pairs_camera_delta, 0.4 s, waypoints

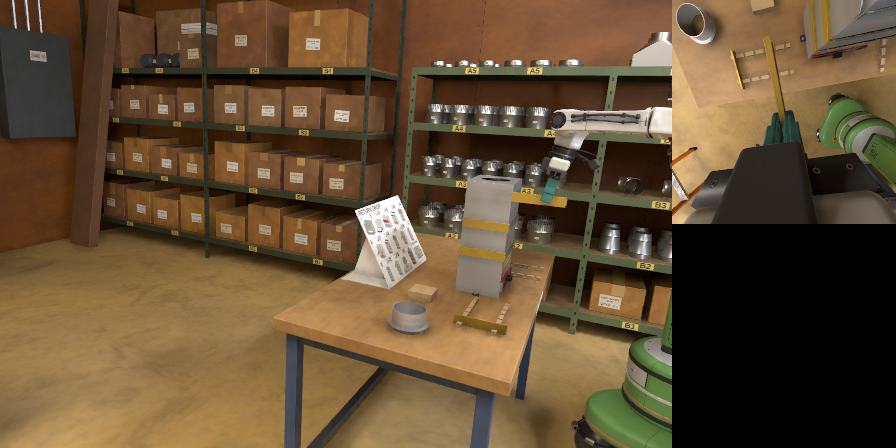R 625 -76 1449, -23 92 31, 46 -18 87, 6. Base. Camera 604, 4 -97 -22

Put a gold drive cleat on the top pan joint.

position x=+14 y=-32 z=+3 rotation rx=+0.1 ry=+0.1 rz=-0.1 grip=-6 | base forward=+0 left=+0 turn_left=+0.0
